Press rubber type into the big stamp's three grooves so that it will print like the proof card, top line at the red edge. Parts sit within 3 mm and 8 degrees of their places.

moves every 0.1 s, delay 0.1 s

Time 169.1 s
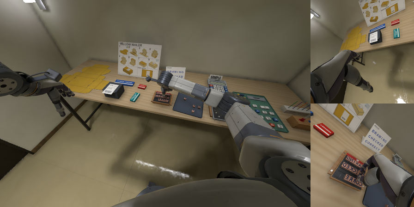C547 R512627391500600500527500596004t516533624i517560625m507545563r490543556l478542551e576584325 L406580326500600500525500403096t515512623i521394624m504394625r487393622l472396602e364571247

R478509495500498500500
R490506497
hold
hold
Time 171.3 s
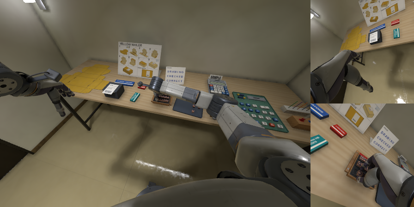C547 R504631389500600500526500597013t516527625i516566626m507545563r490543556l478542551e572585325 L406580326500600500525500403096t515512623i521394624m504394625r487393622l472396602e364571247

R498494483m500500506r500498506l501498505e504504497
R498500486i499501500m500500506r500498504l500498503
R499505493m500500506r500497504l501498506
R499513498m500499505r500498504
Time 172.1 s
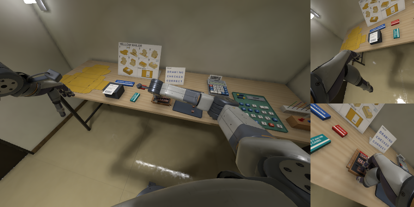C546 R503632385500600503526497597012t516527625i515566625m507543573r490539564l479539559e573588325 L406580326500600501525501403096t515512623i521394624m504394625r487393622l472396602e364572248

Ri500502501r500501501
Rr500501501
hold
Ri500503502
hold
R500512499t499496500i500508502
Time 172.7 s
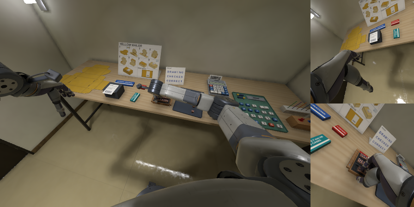C546 R503631384500600503526497597012t516527625i515565625m507543573r490540566l479539559e573588325 L406580326500600501525501403096t515512623i521394624m504394625r487393622l472396602e364572248

R500501499i500509502m499500501
R502488499i500510501
R513484498498501500500i500509501m500500501
R526487493i500500499
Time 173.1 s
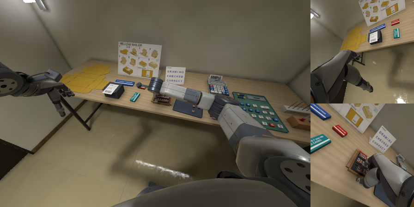C547 R506627382500600501526499597021t515523625i515575627m506543574r490540566l479539559e576585324 L406580326500600500525500403096t515512623i521394624m504394625r487393622l472396602e364571246

R540495487499502500500i500496499
R548498485499502500500t500499500
R551500485500503500500
R552501485500503500500
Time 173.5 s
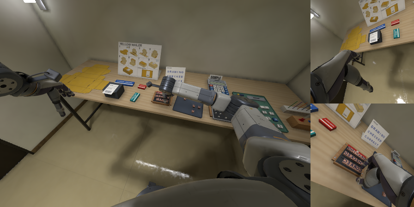C547 R524626377500600500529500596020t515523625i515572626m507543574r490540566l479539559e593583318 L406580326500600500525500403096t515512623i521394624m504394625r487393622l472396602e364571247

R552501484499503500500e544493473
R551500484499502500500
R551505485500502500500
R551510485500503500500
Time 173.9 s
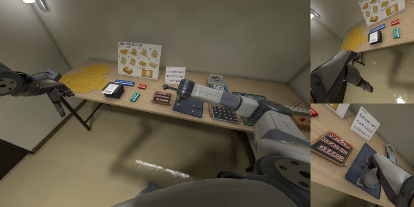C547 R545627370500600500533500595020t515523625i515571626m507543574r490540566l479539559e611579305 L406580326500600500525500403096t515512623i521394624m504394625r487393622l472396602e364571247

R549515485500503500500
R544515487500502500500
R532514490
R520511494499501500500
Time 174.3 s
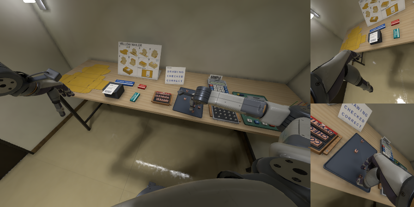C547 R563633365500600500535500594020t515523625i515571626m507543574r490540566l479539559e622572293 L406580326500600500525500403096t515512623i521394624m504394625r487393622l472396602e364571247

R509506498
R503502500500501500500
hold
hold
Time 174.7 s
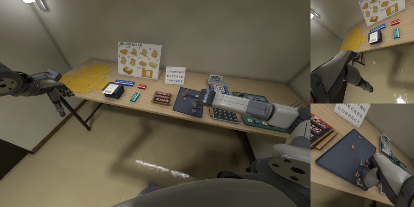C547 R566634364500600500536500593020t515523625i515571626m507543574r490540566l479539559e623572291 L406580326500600500525500403096t515512623i521394624m504394625r487393622l472396602e364571247

hold
R500507500500501500500t501506500i500494500
R500513500500502500500
R500514500t500506500i500494500
R500509500t500505500i500494500
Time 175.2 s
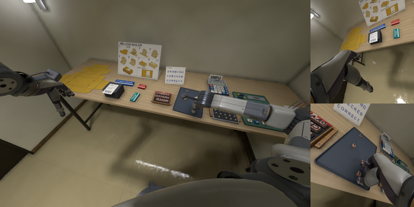C547 R566638364500600500538500592012t515528625i515566626m507543574r490540566l479539559e623573292 L406580326500600500525500403096t515512623i521394624m504394625r487393622l472396602e364571247

Rt499505500i500494500
Rt500505500i501494500
Rt500505500i501493500
R500501500t501506498i501493498m500500499
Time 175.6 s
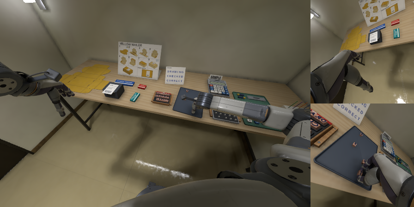C547 R566639364500600500538500592006t515532625i516561627m507543574r490540566l479539559e623574292 L406580326500600500525500403096t515512623i521394624m504394625r487393622l472396602e364571247

Rt502512496i502487495m500500497r500500497l500501498
R500499500t502518493i503482492l501500497
R499490500m500500497l501501497
R498481501t502519494m500500497r500500497l501501498
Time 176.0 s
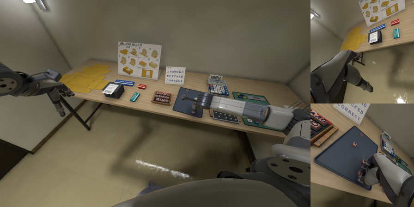C547 R566638364500600500538500592004t515532624i516559625m507544571r490540563l479539557e623573292 L406580326500600500525500403096t515512623i521394624m504394625r487393622l472396602e364571247

R489475504m500500497l501500498
R477473509500499500500t502518494m500500497r500500497l500500498
R464479514500498500500
R457486517500497500500m500500497r500500497l500500498
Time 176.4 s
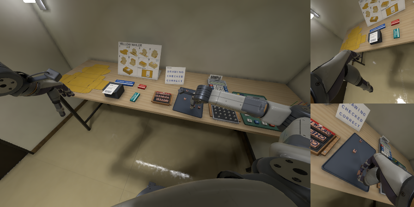C547 R557628367500600500537500593004t515533624i516560625m507544568r490540560l479540554e618575298 L406580326500600500525500403096t515512623i521394624m504394625r487393622l472396602e364571247

R454494518500497499500
R453498518500497500500m500500497r500501497l500501498
R453500518500497500500
R454500518m500501497
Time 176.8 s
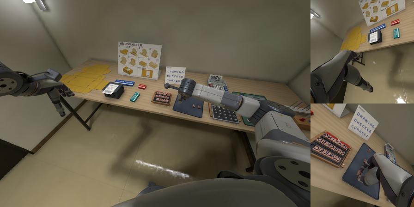C547 R538626375500600500533500595004t515533624i516560625m507544565r491541557l479541552e603581311 L406580326500600500525500403096t515512623i521394624m504394625r487393622l472396602e364571247

R454500518500498500500r499501499l500501499
R453501518500497500500
R454500518501497500500
R455500517501497500500r500502499
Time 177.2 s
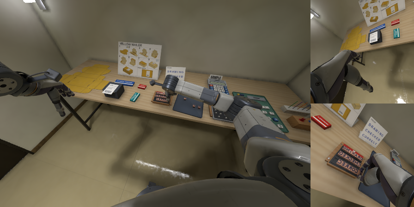C547 R518626383500600500529500596004t515533624i516560625m507545563r490542556l478542551e585584321 L406580326500600500525500403096t515512623i521394624m504394625r487393622l472396602e364571247

R456504516500497500500
R461507515
R471509511501498501500
R482508507
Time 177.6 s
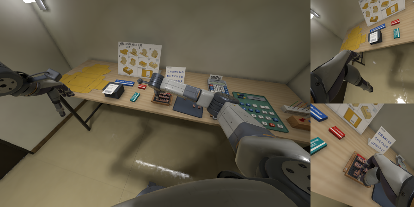C547 R502628389500600500526500597004t515533624i516560625m507545563r490543556l478542551e570585326 L406580326500600500525500403096t515512623i521394624m504394625r487393622l472396602e364571247

R492506503
R498503501500500500500
hold
R500500500
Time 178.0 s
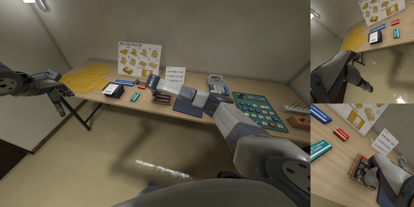C547 R500630390500600500525500597004t515533624i516560625m507545563r490543556l478542551e568585326 L406580326500600500525500403096t515512623i521394624m504394625r487393622l472396602e364571247

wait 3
R501504500
R503507499
R503508499500501500500
R501506500
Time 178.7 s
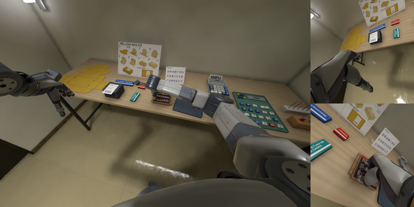C547 R501632390500600500526500597004t515533624i516560625m507545563r490543556l478542551e568586326 L406580326500600500525500403096t515512623i521394624m504394625r487393622l472396602e364571247

hold
hold
hold
R500500500t502514496i502487496
R500501500t501505499i501495499
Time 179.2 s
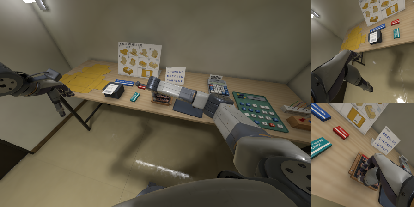C547 R501633390500600500526500596005t515533624i516560625m507545563r490543556l478542551e568587326 L406580326500600500525500403096t515512623i521394624m504394625r487393622l472396602e364571247

Rt500499500i500501500
R500500500t500497500i500503500
R500498500t500495500i499505500
R500496501t500495500i499505500m500499505r500498504l501498502
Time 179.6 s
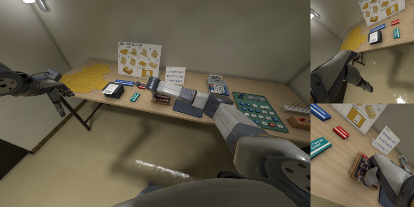C547 R501633390500600500526500596008t515530625i516563626m507545563r490543556l478542551e568587326 L406580326500600500525500403096t515512623i521394624m504394625r487393622l472396602e364571247

R500492501t500497500m500499506l500498505
R500489499i499503500m500499508r500498507l500499504
R499490490r500500504l500499503
R497494483m499500505r500500502
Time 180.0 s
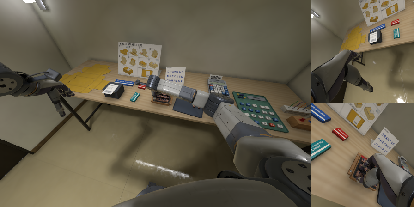C547 R501630389500600500526500596013t515527625i515567626m507543570r490541561l478540555e569585326 L406580326500600500525500403096t515512623i521394624m504394625r487393622l472396602e364571247

R497500485m499500502r500500502l500500502
R498505493i500499500m500500502l501500502
R500513498r500500502
R500518500r500500502l500500502e498510496
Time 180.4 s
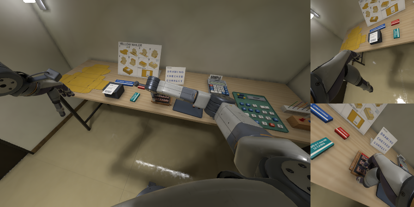C547 R500631385500600501526499596013t515527625i515567626m507543573r490541564l479539558e570586326 L406580326500600500525500403096t515512623i521394624m504394625r487393622l472396602e364571247

R500516499m500500501l500500502
hold
Ri500501500r500499501
hold
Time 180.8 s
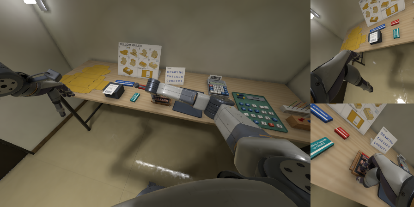C546 R500631386499600503527497596013t515527625i515566625m507543574r490541565l479539560e569588326 L406580326500600501525501403096t515512623i521394624m504394625r487393622l472396602e364572248

Ri500502501
hold
hold
R499500499t500487500i501517501
R501486498t500482500i501526500
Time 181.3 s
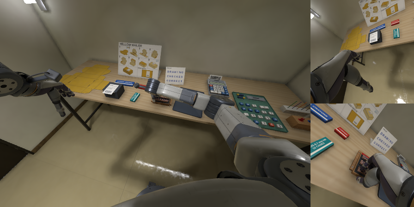C547 R500630384500600501526499596023t515521625i515574626m507543574r490540566l479539560e569587325 L406580326500600500525500403096t515512623i521394624m504394625r487393622l472396602e364571247

R508475495i502527499
R517469489i500508499e521480502
R526469482i499497500e531478499
R531470478
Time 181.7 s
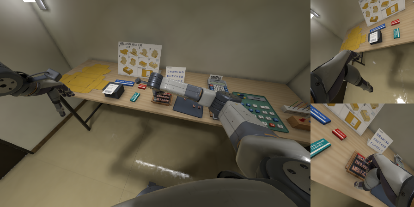C547 R508618379500600501526499596042t515509625i515588625m507543574r490540566l479539560e577580326 L406580326500600500525500403096t515512623i521394624m504394625r487393622l472396602e364571247

R533472477t500499500
R533472478i500498500
R532474478i500499500
R529479480
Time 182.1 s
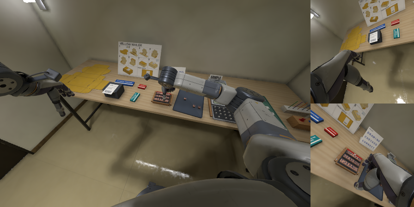C547 R519608370500600500526500596041t515508625i515586625m507543574r490540566l479539560e592575321 L406580326500600500525500403096t515512623i521394624m504394625r487393622l472396602e364571247

R522487485
R514495491
R506500496
hold
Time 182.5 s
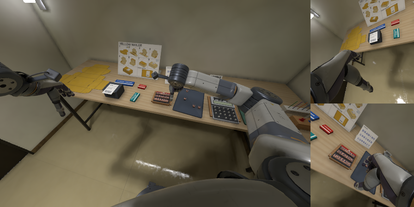C547 R526605366500600500526500596041t515508625i515586625m507543574r490540566l479539560e598573318 L406580326500600500525500403096t515512623i521394624m504394625r487393622l472396602e364571247

hold
hold
R499500500500499500500
hold
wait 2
